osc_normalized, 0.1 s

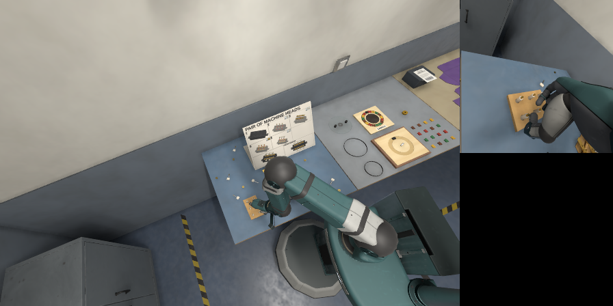R 373 -235 47, 0 0 -100, 77 -63 0, 10, tips 17 29 106, 17 65 108, 6 44 74. Base. Camera 409 46 1205, 6 -50 -87, -98 12 -13

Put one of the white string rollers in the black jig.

[-0.010, 0.009, -0.051, 0.000, 0.000, 0.000, 0.79, 0.000, 0.000, 0.000, 0.000, 0.000, 0.000, 0.000, 0.000, 0.000, 0.000, 0.000, 0.000]
